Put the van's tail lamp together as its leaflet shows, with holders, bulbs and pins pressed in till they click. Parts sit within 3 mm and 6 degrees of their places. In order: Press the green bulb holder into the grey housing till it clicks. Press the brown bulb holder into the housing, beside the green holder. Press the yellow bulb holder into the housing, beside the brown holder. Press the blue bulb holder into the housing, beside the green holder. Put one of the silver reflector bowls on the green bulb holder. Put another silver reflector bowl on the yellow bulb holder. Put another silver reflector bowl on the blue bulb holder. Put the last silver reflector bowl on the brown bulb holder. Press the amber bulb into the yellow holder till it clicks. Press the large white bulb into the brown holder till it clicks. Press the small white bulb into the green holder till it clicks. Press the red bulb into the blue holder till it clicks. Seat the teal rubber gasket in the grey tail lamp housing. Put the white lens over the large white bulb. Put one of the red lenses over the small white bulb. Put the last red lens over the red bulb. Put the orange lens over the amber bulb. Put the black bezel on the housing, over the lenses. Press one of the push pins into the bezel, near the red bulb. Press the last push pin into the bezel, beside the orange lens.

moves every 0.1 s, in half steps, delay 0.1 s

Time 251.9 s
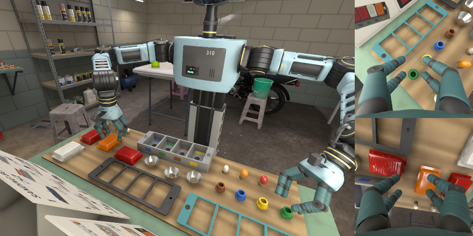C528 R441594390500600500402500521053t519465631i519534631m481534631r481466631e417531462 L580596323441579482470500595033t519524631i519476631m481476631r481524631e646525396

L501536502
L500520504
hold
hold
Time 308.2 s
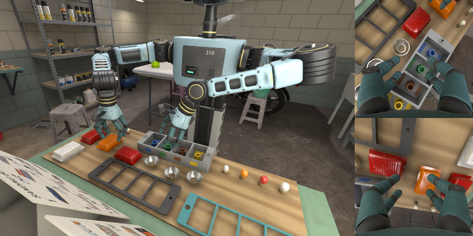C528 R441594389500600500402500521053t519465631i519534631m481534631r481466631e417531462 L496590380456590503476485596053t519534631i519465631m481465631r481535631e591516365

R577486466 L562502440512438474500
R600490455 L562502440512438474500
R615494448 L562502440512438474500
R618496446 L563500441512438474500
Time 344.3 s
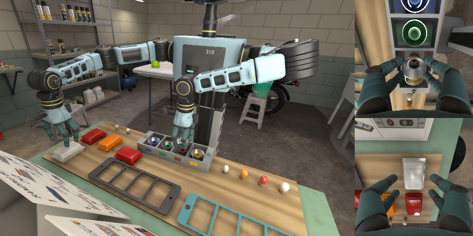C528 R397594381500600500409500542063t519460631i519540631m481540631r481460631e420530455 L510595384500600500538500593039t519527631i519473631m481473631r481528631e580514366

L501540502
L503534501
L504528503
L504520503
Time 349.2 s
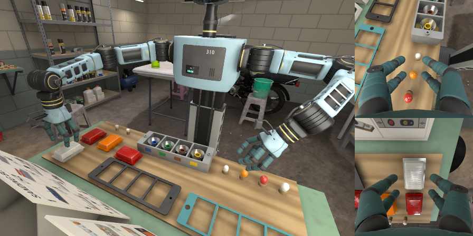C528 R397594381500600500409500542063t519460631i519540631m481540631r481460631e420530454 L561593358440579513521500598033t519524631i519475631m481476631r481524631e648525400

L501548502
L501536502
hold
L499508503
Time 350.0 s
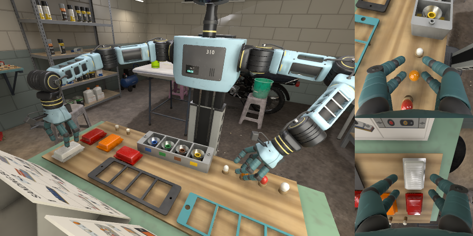C528 R397594381500600500409500542063t519460631i519540631m481540631r481460631e420530454 L561602357440579513521500598031t519523631i519476631m481477631r481524631e646526396

Lt500499500i500502500m500501500r500499500
Lt500497499i500505498m500505498r500494498
Lt500498500i500502500m500502500r500498500
Lt500498499i500504499m500504499r500495499
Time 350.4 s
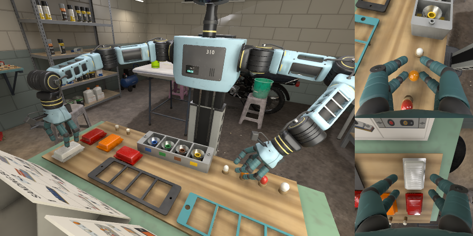C528 R397594381500600500409500542063t519460631i519540631m481540631r481460631e420530454 L561602357440579513521500598022t519519631i519481631m481481631r481519631e646526396

Lt500496499i500507498m500509498r500491497
Lt500493498i500511497m500512496r500487496
Li500509497m500512496r500488496
Lt500504502i500495503m500500501r500500501
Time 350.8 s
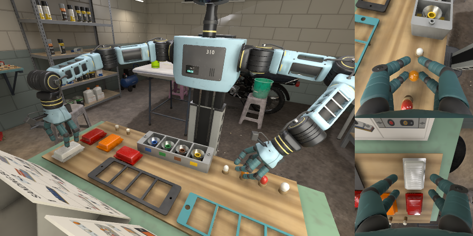C528 R397594381500600500409500542063t519460631i519540631m481540631r481460631e420530454 L561602357440579513521500598010t519514629i519488629m481482631r481517631e646526396

Lt500506502i500491503
hold
Li500496501
Lr500498499
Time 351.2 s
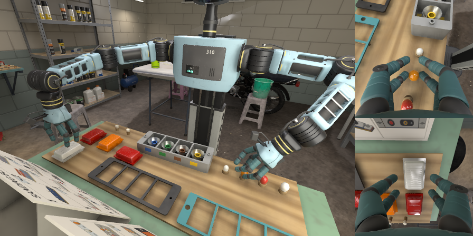C528 R397594381500600500409500542063t519460631i519540631m481540631r481460631e420530454 L561602357440579513521500598017t519517631i519484631m481481632r481519632e646526396

L501496502m500502499
L501480502
L501456502r500498499
L494424505r500497499
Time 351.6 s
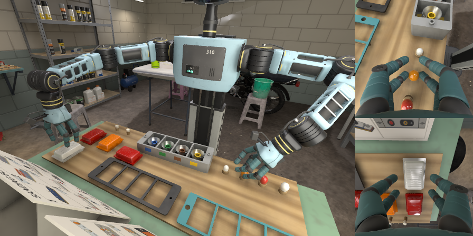C528 R397594381500600500409500542063t519460631i519540631m481540631r481460631e420530454 L561601357440579513521500598019t519518631i519483631m481482631r481519631e646526397

L484404512m500502499
L454416529500506500500m500503499
L422444546502510499500
L397474558502516499500r500497499
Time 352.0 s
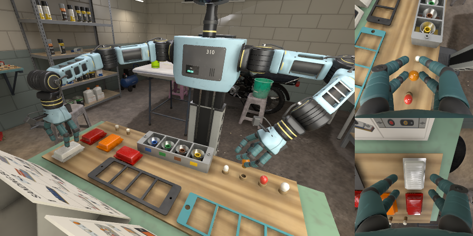C528 R397594381500600500409500542063t519460631i519540631m481540631r481460631e420530454 L558588359440579513521501598019t519518631i519483631m481482631r481518631e648525400

Re501500497 L388490562500516500500e448486427
L385498566501516502500r500496499e436482422
L388500567499514503500m500504499e425478421
L396504565501514502500e425484425
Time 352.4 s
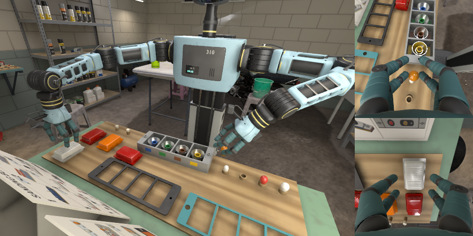C528 R397594381500600500409500542063t519460631i519540631m481540631r481460631e420530454 L542585367442579518529500596019t519518631i519483631m481482631r481518631e640523388

L409508556499512503500e425488436
L435514540501508502500
L463520524
L484516512
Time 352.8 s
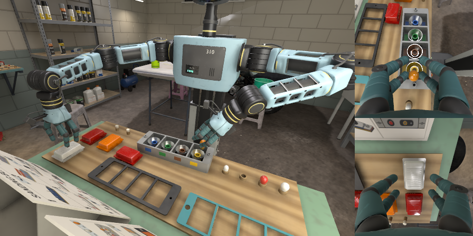C528 R397594381500600500409500542063t519460631i519540631m481540631r481460631e420530454 L525586377443579522536500593019t519518631i519483631m481482631r481518631e628521377

L496510506
L502504504498500501500m500505499r500496499
hold
hold
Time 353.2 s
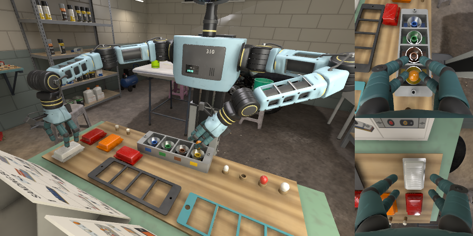C528 R397594381500600500409500542063t519460631i519540631m481540631r481460631e420530454 L522588379443579523537500593019t519518631i519483631m481482631r481518631e626521376

L501498502r500495499
hold
Lm500505499
Lr500495499
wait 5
Re501510497 L501518502r500494498e496516497
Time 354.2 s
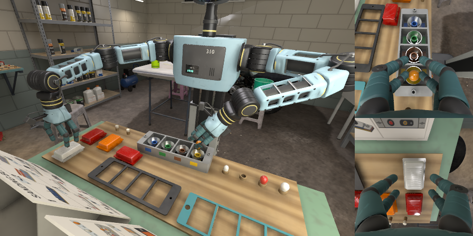C528 R397594381500600500409500542063t519460631i519540631m481540631r481460631e420530454 L522588379443579523537500593019t519518631i519483631m481482631r481518632e626521376

L504536503500502500500
L504542503
L501534502m500506498
L501522502
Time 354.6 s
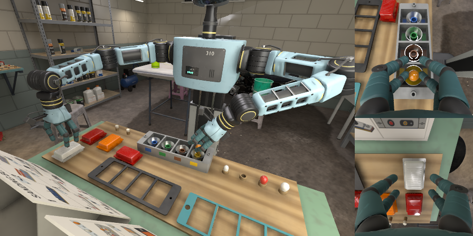C528 R397594381500600500409500542063t519460631i519540631m481540631r481460631e420531455 L522594379443579523538500593019t519518631i519483631m481482632r481518631e625524375

hold
hold
hold
hold
L501504502r500494498
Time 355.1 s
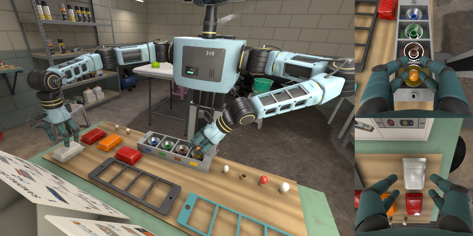C528 R397594381500600500409500542063t519460631i519540631m481540631r481460631e420531455 L522596379443579523538500592019t519518631i519483631m481482631r481518631e625525375

L501506502
L501508502
Lt500504500i500496500m500502498r500499498
Lm500501498
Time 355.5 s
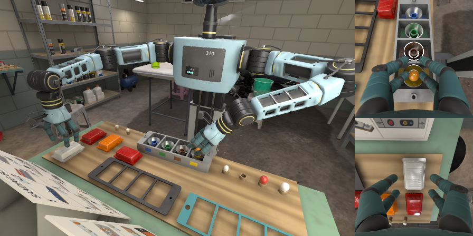C528 R397594381500600500409500542063t519460631i519540631m481540631r481460631e420531455 L522597379443579523538500592019t519518631i519483631m481482631r481518631e624525375

Li500496500m500500498r500500498
Lr500500499
Lm500500499
L501488502m500499500r500501500
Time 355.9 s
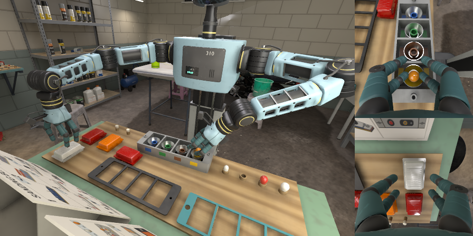C528 R397594381500600500409500542063t519460631i519540631m481540631r481460631e420531455 L522597379443579523538500592027t519521631i519478631m481481630r481519630e624525375

L502478504r500501501
L502474504m500498501r500502501
L501476502t500496500i500505500m500502501r500497501
L502482499
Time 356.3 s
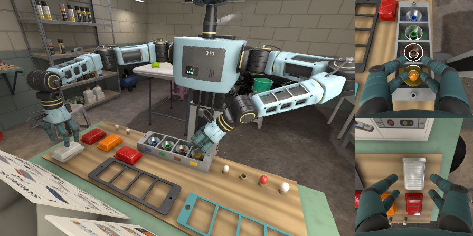C528 R397594381500600500409500542063t519460631i519540631m481540631r481460631e420531455 L522594379443579523538500593027t519521631i519478631m481480630r481520630e625525375

L502488499t500496500i500505500m500503501
L502492499t500496500i500505500m500504500r500496500
Lt500496500i500505500m500504500r500496500
Lt500496500i500505500m500505500r500496500
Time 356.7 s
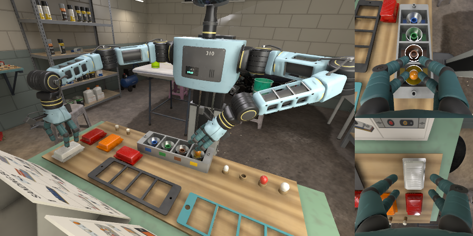C528 R397594381500600500409500542063t519460631i519540631m481540631r481460631e420531455 L522592379443579523538500592015t519516631i519484631m481484631r481516631e626524376

Lt500496500i500505500m500504500r500496500
Lt500496500m500504500r500496500
Lt500498499i500505498m500504499r500496499
L501502502t500498500i500501500m500502500r500498500
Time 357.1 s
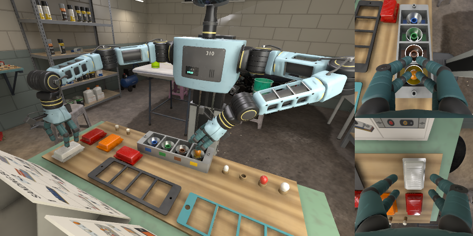C528 R397594381500600500409500542063t519460631i519540631m481540631r481460631e420531455 L522592379443579523538500592005t519511631i519490631m481488631r481511631e626524376

L501504502t500498499i500505498m500504498r500496498
L501508502t500501501i500499501m500499501r500501501
L503510501t500498500i500504499m500504499r500496499
L503514501t500501501i500498501m500498501r500502501
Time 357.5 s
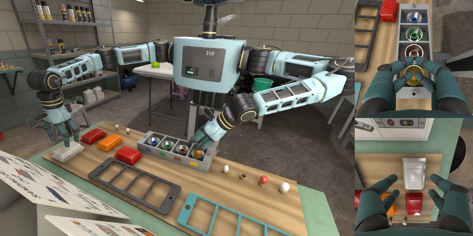C528 R397594381500600500409500542063t519460631i519540631m481540631r481460631e420531455 L522593379443579523538500592002t519510631i519492630m481490630r481509630e626524375

L504516503i500498501m500499501r500501501
L502518504t500501500i500497501
L501518502
L501518502r500501501
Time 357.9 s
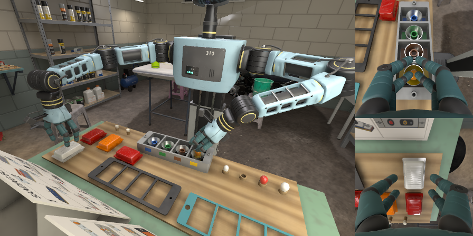C528 R397594382500600500409500542063t519460631i519540631m481540631r481460631e420531455 L522594379443579523538501593003t519510631i519491631m481490631r481510631e625525375

hold
hold
L501508502m500499501
L501498502t500506500i500493500m500492501r500508501
L501486502t500514500i500485500m500481501r500518501
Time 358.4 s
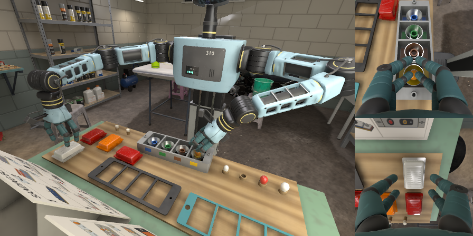C528 R397594382500600500409500542063t519460631i519540631m481540631r481460631e420531454 L522595379443579523538500593004t519510631i519490631m481491630r481510631e625525375

L506472499501498502500m500479501r500521501
L535458485501492502500m500488500r500513500
L568456470500484500500m500498499r500502499
L596470455500480500500m500503499r500497499
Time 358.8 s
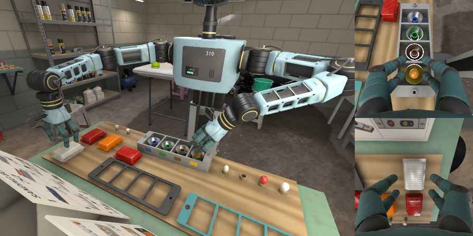C528 R397595381500600500409500542063t519460631i519540631m481540631r481460631e420531455 L524591378443579522536500593031t519523631i519477631m481473632r481528632e628524377

L612486447500476500500m500503500
L620496441500474500500r500498500
L621500438500474500500
L621500438500474500500
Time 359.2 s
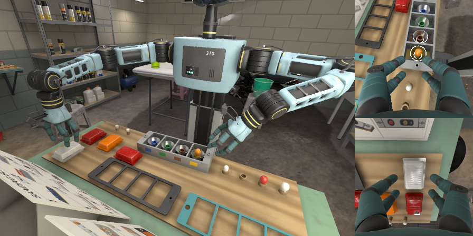C528 R397594381500600500409500542063t519460631i519540631m481540631r481460631e420531455 L541587369440579515524500597033t519524631i519475631m481475631r481525631e642525391

L620500441501474497500
L620500441501472497500e533514575
L620500441501472497500
L619500439500472500500
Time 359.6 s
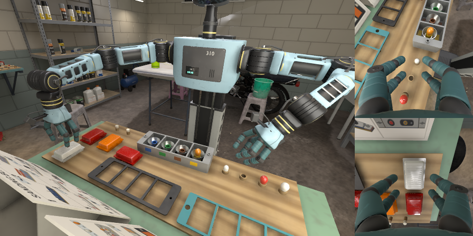C528 R397594381500600500409500542063t519460631i519540631m481540631r481460631e420531454 L561587359438579505509500600033t519524631i519475631m481475631r481525631e651527405

L620502441500474500500
L609504446500474500500
L595506453499478498500
L566512466499484498500
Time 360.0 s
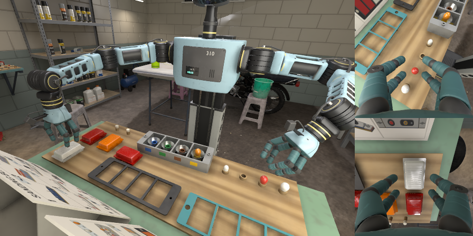C528 R397594381500600500409500542063t519460631i519540631m481540631r481460631e420531454 L578587349438578497495500600033t519524631i519475631m481475631r481525631e654529414

L540518481
L519516493
hold
hold
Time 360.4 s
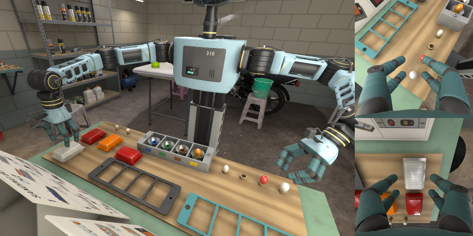C528 R397594381500600500409500542063t519460631i519540631m481540631r481460631e420531454 L589590343439578492487500599033t519524631i519475631m481475631r481525631e655529416

hold
hold
L498514501
L498532501
L500548500e495504485
